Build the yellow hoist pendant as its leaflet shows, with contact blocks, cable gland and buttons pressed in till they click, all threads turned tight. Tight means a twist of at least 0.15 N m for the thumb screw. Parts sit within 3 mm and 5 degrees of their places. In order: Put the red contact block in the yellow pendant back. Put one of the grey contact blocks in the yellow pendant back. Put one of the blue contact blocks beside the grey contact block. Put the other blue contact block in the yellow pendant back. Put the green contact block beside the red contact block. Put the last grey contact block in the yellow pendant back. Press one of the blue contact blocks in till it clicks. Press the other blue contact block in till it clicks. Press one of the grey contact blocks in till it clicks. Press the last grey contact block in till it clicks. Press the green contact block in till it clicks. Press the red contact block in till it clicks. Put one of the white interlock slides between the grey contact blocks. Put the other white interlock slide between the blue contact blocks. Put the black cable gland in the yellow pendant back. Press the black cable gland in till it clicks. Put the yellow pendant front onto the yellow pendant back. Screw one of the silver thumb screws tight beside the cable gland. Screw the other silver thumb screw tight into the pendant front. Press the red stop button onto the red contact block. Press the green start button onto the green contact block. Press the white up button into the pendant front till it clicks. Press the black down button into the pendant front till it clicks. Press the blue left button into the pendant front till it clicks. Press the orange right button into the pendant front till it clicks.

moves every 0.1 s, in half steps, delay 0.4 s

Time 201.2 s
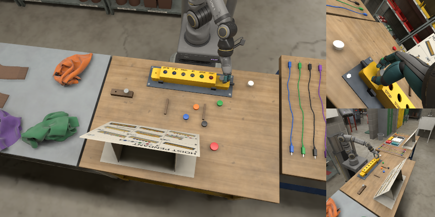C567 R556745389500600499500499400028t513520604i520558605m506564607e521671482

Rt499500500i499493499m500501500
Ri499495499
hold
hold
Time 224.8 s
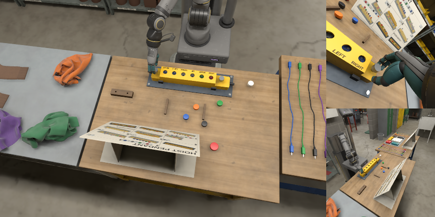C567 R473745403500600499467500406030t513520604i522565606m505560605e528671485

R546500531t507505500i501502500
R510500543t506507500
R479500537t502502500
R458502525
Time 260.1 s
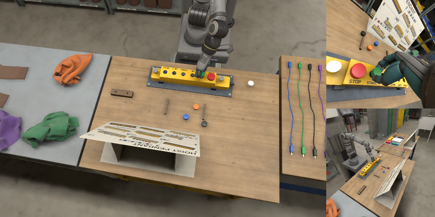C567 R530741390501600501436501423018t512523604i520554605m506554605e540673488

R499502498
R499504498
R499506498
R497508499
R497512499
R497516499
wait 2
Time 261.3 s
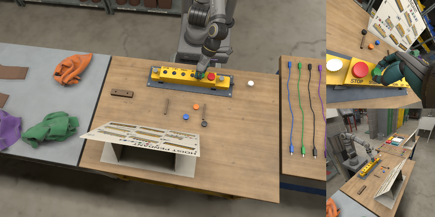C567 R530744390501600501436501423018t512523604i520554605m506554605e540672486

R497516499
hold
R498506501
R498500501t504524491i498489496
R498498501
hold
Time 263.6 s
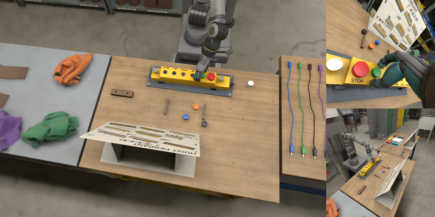C567 R530744390501600501436501423045t513510604i520568605m506568605e540672486

R584446493500490500500
R625462489500484500500
R648478488500480500500
R656490487500480500500
R659498488500480500500
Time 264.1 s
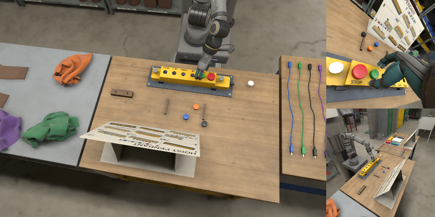C567 R532739390501600500437501423045t513510604i520568605m506569605e540673488

R657512489500480500500
R652528488500480500500
R633554488499482498500
R604582490499486496500
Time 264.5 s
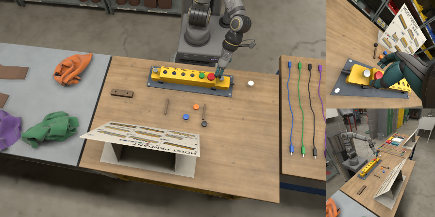C567 R555734388500600500445500417045t513510604i520568605m506569605e540672483

R568594494
R535588497
R513564500
R502536499500498500500
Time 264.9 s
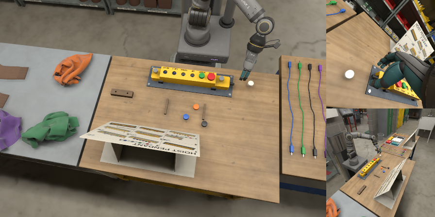C567 R580738386499600501454500411045t513510604i520568605m506569605e536671464

hold
hold
R498500501
hold
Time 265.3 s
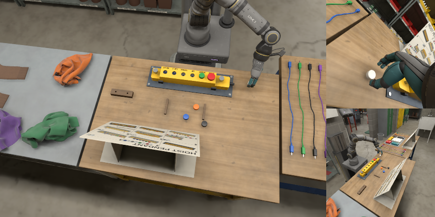C567 R589752385500600500457500410045t513510604i520568605m506569605e536675448

R498500501t500504500i500497500m499497500
R500506500t500506500i500495500m499495500
R500514500i500495500m500495500
R500518500t500505500i500495500m500495500
R498518501t500504500i500494500m500495500
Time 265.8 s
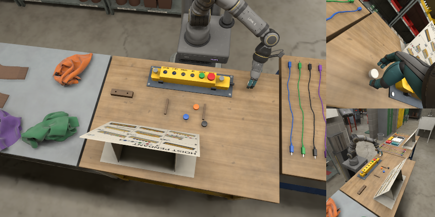C567 R589754386500600500458500409045t513510604i520568605m506568605e536675447

Rt500504500i500494500m500495500
Rt500504500i500494500m500495500
Rt500504500i500494500m500495500
Rt500504500i500494500m500495500
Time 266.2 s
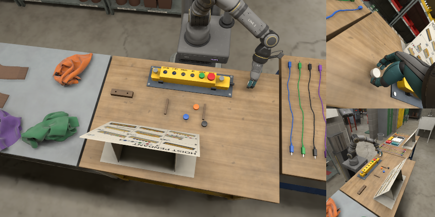C567 R590756386500600500458500409034t513516605i520562605m505563605e536675446

Rt500505500i500494500m500494500
Rt500500499i500499500m500494500
Rt500505499i499496499m500498499
Rt501515496i498492497m500495497
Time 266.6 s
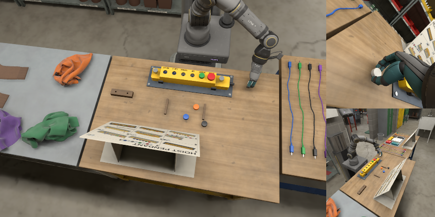C567 R590757386500600500458500409023t513520605i520555606m505557605e536676445

Rt502521494i498490496m500494496
Ri498491497m500493497
Ri499491497m499492497
Rt502518495
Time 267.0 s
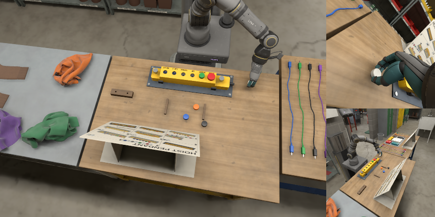C567 R590757386500600500458500409021t513520605i520553606m505553606e536676445

hold
hold
R496464499e492492515
R491426499500498500500
R471386501499492498500
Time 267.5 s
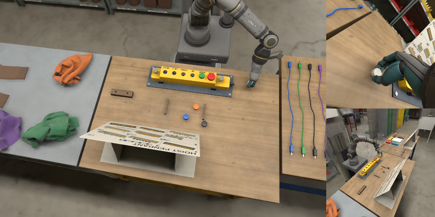C567 R590757386500600500458500409018t513522604i521552605m505554605e536676445

R447374505500484500500
R414390508500472500500t502519495i498490497e533478691
R389414510500464500500t502522493i497488496m500490496e535500684
R364442510499456498500t503524491i497487495m500489495
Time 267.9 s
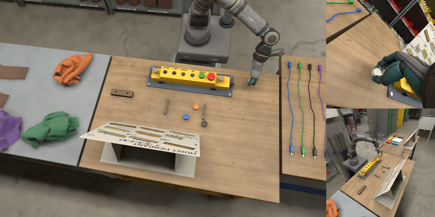C567 R589750386500600500458500409018t513522604i521552605m505554605e535675448

R348464512499450496500t503524491
R338484513501448497500i498486495
R333496512501446497500
R333502512502446499500
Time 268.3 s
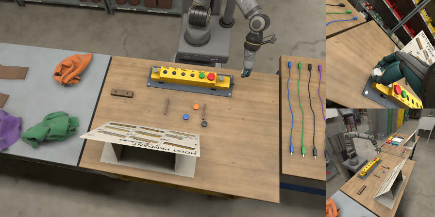C567 R574733387500600501473501404018t512522604i520552606m505554605e539670476

R333508512502446499500
R348524512502452499500
R368542509502458499500
R411554505501472502500
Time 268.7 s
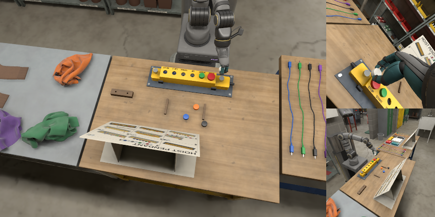C567 R548730389502600501503501400018t513523604i521552605m505554605e534673491

R450556502
R481542500
Rt503522492i497487495
Rt502517495i497490497m500492497
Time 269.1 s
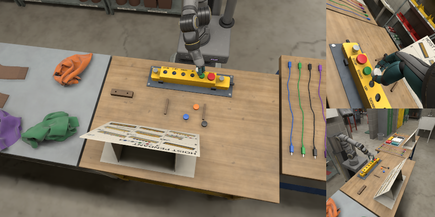C567 R523734392503600503531501405018t513523604i521552605m505554605e524673491

hold
R500500500
hold
hold
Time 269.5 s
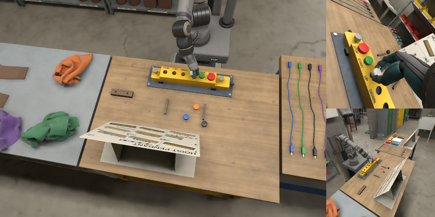C567 R520741392502600503534502406018t513523604i521552605m505554605e523672488

hold
hold
hold
R497502499501500497500
R497504497
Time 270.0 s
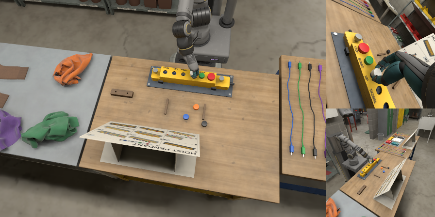C567 R520741392502600503534502406018t512522604i520552606m505554605e523672488

R497506497503500497500
R499508498
R499512498
R499514498
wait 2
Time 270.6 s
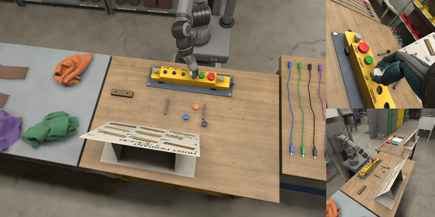C567 R519742392503600504534502406018t512522604i520552606m505554605e523672487

hold
R498502501t503519494i498489496m499491496
R498504501t503520493
hold
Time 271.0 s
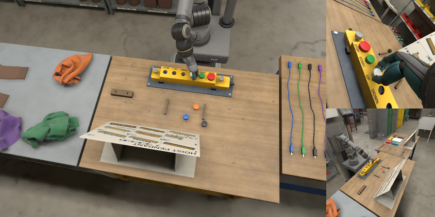C567 R520743392503600504534503406018t513522604i520552606m505554605e523672486

R499506498t503522493i498488496m500490496
R499508498t503524491i498486495m500489495
R499512498500500500500t503527490i497485494m500488495
R499514498t503528489i497485494
R500514500
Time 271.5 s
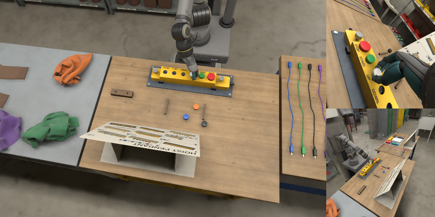C567 R519744392503600504534502406018t513522604i520552606m505553605e523672486

R498506501
R498500501
R497498499
hold
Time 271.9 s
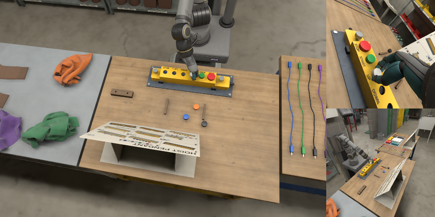C567 R520744392503600503534502406018t513522604i520552605m505553605e523672486

hold
hold
Rt501515496i498492498m500493498
Rt500501500i500499500m500499500
Rt500499500i500501500m500501500
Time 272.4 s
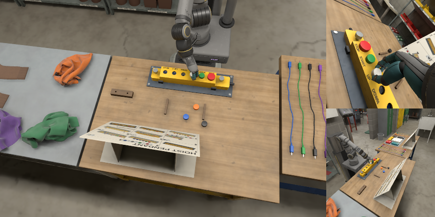C567 R519744392503600503534502406018t513522604i521553606m505553605e523672486

Rt500499500i500501500m500502500
Rt500499500i500502500m500503500
Rt500498500i500503500m500503500
Rt500492499i500511499m500508500
R500500500t499489500i499515499m500512500
Rt499492500i499511500m500510500
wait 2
R499500498
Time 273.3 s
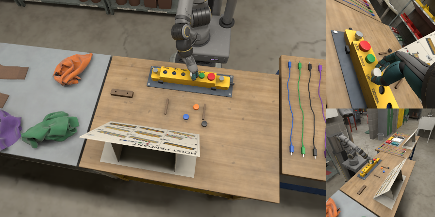C567 R519744392503600504534502406027t513518605i521557606m505558605e523672486

R500486494
R501460489500498500500t500501500
R506444462500490500500
R515444419498478501500
R524460378498468501500
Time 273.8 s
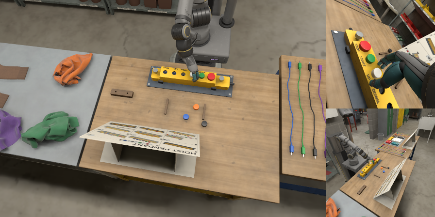C567 R519744392503600504534502406046t513510605i520568606m505568605e523672486

R529478355496462501500
R530492346494460502500
R531500344494458502500
R530514346494460502500
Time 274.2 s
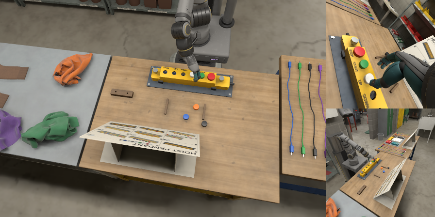C567 R520736386503600504539502408045t513511605i520568606m505568605e523671481

R530534352494460500500
R526562373496466499500
R520588402496474499500
R510596437496484499500
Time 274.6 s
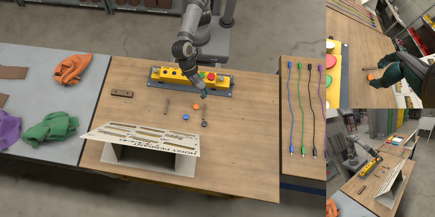C567 R525733361501600503559502419045t513511605i520568606m505568605e531673453

R504586467
R498562488
R499534496
hold
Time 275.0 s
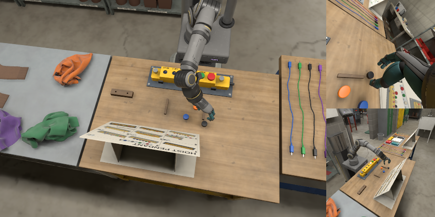C567 R530742339500600502574501433045t513511605i520568606m505568605e533687428

hold
R498500501
hold
hold
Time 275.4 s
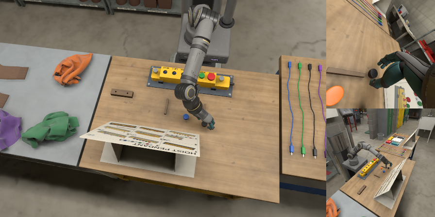C567 R531754335500600500576500435045t513511605i520568606m505568605e532692423

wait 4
R501506502500498500500t500505500i500495500m500495500
R501514502
R501518502t500505500i500495500m500495500
R500518500t500505500i500494500m500495500
Rt500504500i500494500m500495500
Rt500504500i500493500m500495500
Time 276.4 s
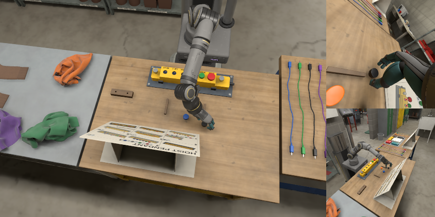C567 R531754335500600500576500436044t513511605i520568606m505567605e532692423

Rt500504500i500493500m500495500
Rt500505500i500493500m500495500
Rt500505500i500493500m500495500
Rt500500499i500498500m500495500
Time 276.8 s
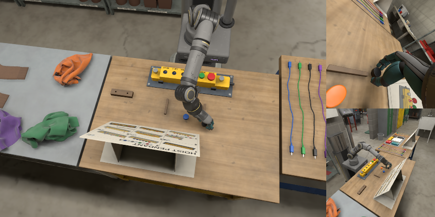C567 R531757335500600500577500436031t513517605i520560606m505561605e532692422

Rt500502499i499496499m500499499
Rt501512497i499493498m500496498
Rt502522494i498489496m500493496
Rt503527491i498487495m500490496
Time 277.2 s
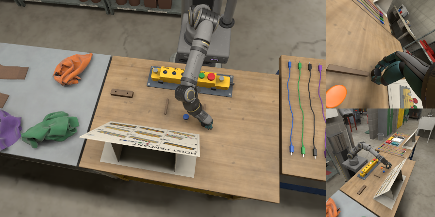C567 R531757335500600500577500436021t513521605i521554606m505555606e532692422

Ri497486495m499489495
hold
hold
R498470501
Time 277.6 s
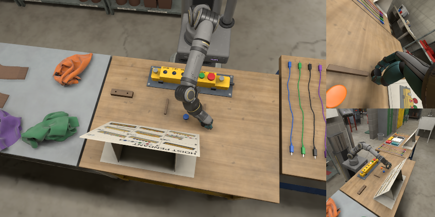C567 R531757335500600500577500436019t512521604i521552606m505554605e532692422

R497436503
R493398517500504500500
R486378534500510500500
R474382568502518499500
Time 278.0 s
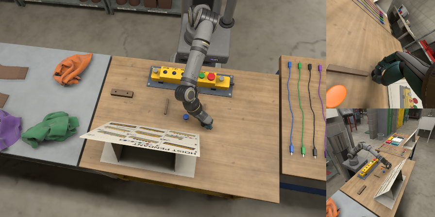C567 R531757335500600500577500436018t512523604i520552606m504554605e532692422

R461400598502524499500
R453434622502530499500
R445464637502534499500
R443488644502536499500
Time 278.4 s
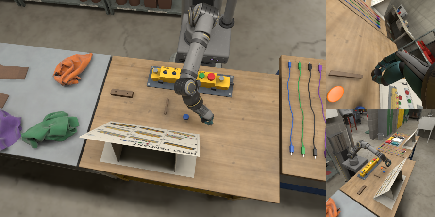C567 R530744337500600500576500434018t512523604i520553606m504554605e532688427

R445498648502538499500
R445506648502538499500
R445514643504536499500e458500662
R451530624504532501500
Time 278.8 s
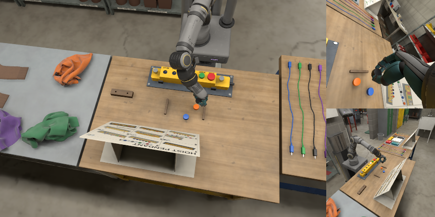C567 R523730356500600500564500423018t512523604i520553606m504554605e531675447

R462546600504526501500
R477554563503516501500
R489552531
R497536510
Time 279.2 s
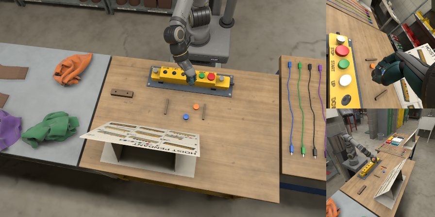C567 R514730380501600500545499411018t512523604i520553606m504554605e525670475

R498518501
hold
hold
hold
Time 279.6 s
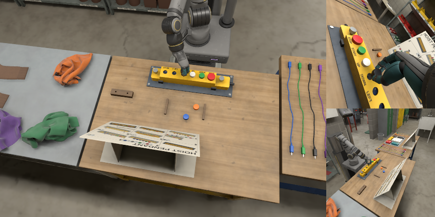C567 R509738394501600500534500406018t512523604i520553606m504554605e522672488

hold
hold
R499502498
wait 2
R499500498
hold
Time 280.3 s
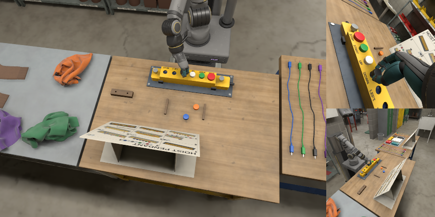C567 R509741394500600501534501406018t512523604i520553606m504554605e522672488

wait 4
R499502498
R501504497501500497500
R502506499
R500508500
R500512500
R499514498
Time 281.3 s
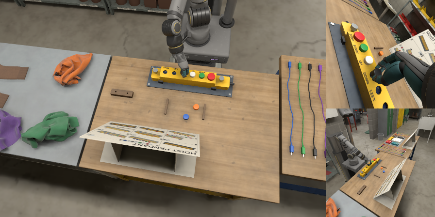C567 R509741394500600501534501406018t512523604i520553606m504554605e522672487

R499512498
hold
hold
Rt502524491i498485494m501490496
